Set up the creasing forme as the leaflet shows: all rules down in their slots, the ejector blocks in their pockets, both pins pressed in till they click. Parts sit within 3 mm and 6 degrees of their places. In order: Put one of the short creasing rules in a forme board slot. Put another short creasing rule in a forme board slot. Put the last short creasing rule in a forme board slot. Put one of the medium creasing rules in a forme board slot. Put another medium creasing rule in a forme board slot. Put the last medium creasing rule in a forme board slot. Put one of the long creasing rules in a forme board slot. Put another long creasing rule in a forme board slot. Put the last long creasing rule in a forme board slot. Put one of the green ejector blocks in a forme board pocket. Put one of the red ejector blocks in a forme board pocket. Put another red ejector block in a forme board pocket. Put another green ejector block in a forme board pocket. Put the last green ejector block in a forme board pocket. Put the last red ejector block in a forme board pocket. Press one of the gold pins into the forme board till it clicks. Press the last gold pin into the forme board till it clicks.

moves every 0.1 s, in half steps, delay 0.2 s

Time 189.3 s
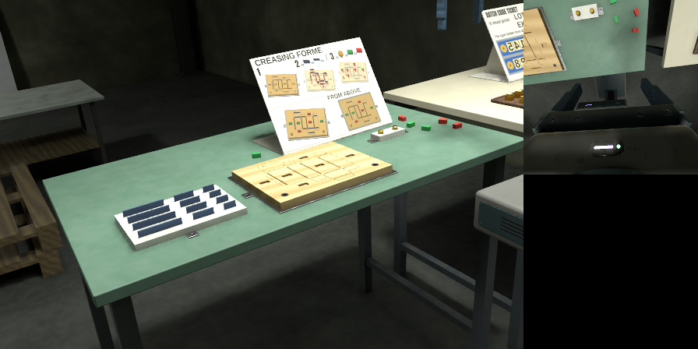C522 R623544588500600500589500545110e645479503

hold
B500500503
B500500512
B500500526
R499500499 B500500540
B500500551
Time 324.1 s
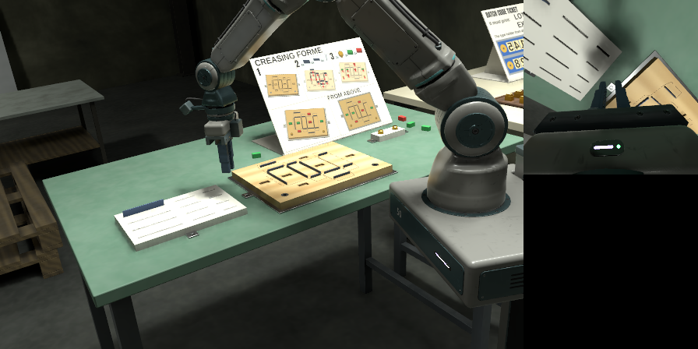C522 R464607534500600500519500598016e528502496

R410504465500462503500
R410506465499462501500
R408508466500462500500
R410510465500462500500
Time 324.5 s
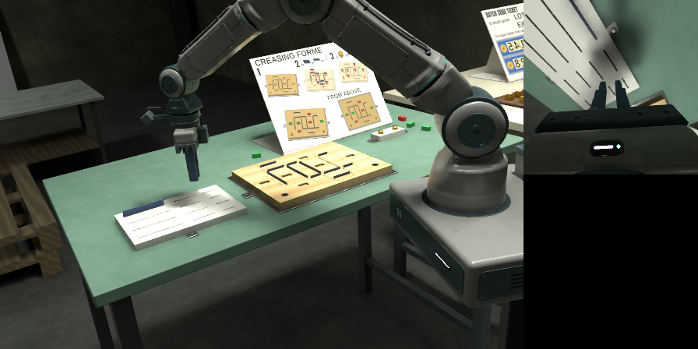C522 R445608527499600500492500600016e518513496

R411512463499462501500
R415516468500464503500
R433524475500466503500
R456530483500468500500
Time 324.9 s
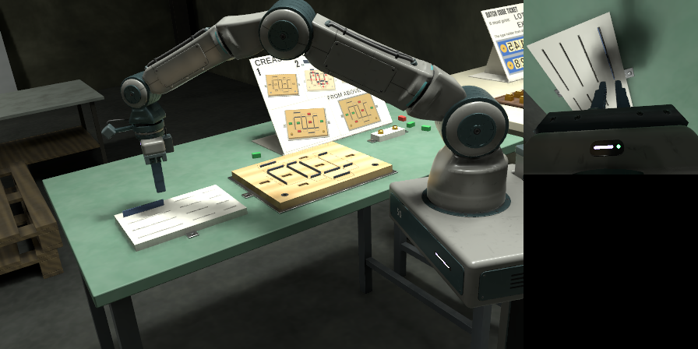C522 R425610520500600500464500593016e507529496

R479532494500480500500
R493532499
R500520500
R500510500
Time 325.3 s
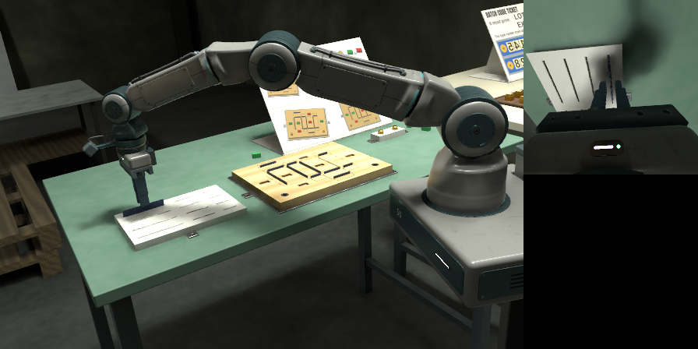C522 R419617517500600500450500587016e503539497

hold
hold
hold
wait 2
R503500500
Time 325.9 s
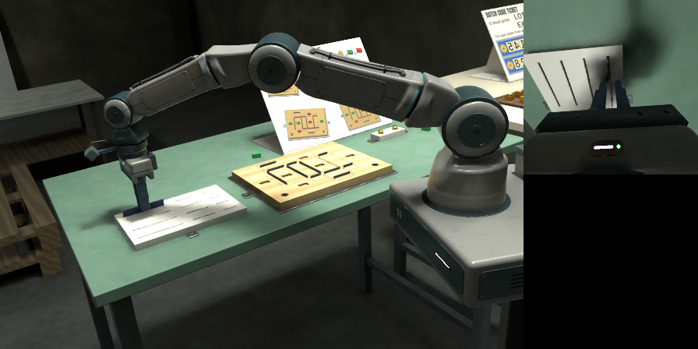C522 R419618518499600500451500587016e503540497

R504500501500500500484
hold
hold
hold
R500498500
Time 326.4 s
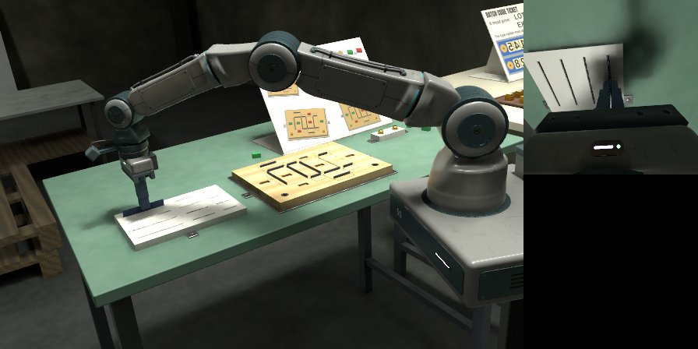C522 R420618518499600500451500587001e503539497

R500484500
R503466500500502500500
R509458503500508500500
R520458508500516500500
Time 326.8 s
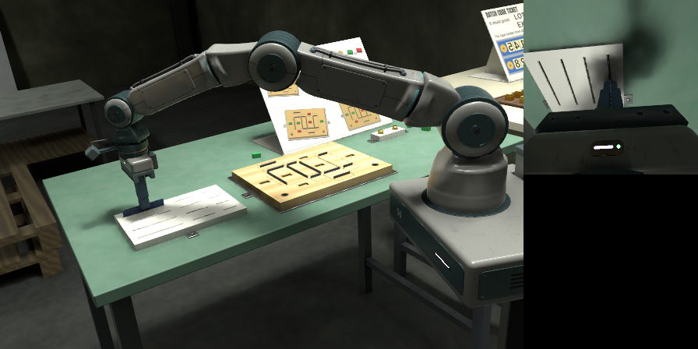C522 R420616518500600500451500587001e503537497

R547468520500524500500
R575474531500532500500
R593480538500536500500
R599486540500536500500
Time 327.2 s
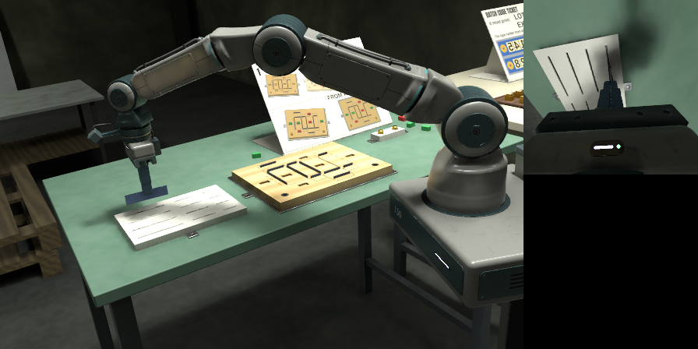C522 R427609520499600500463500593001e510524497

R603490542500536500500
R603490542500538500500
R602492543500538497500
R602496543500536497500
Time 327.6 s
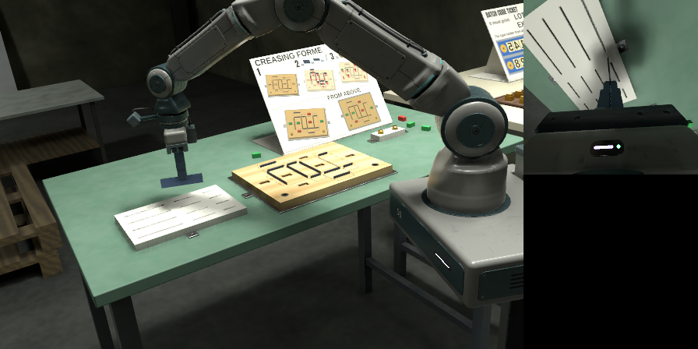C522 R448606529498600500490500599001e523507497

R602498543500536500500e548456498
R603496542500536500500
R603498542501536499500
R602500543500536497500
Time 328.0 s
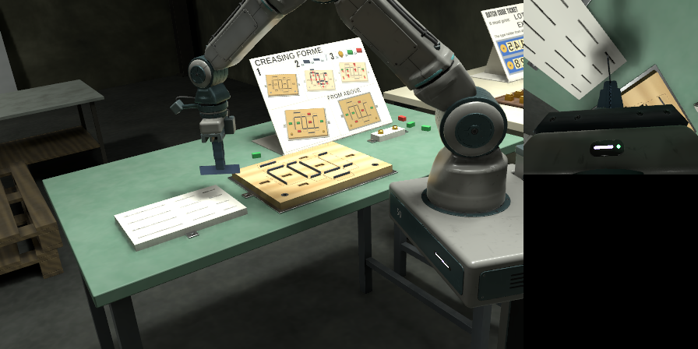C522 R470605538498600500518500598001e534498497

R602502543499536499500
R603502542500536500500
R603504542500538500500
R602504543500538500500
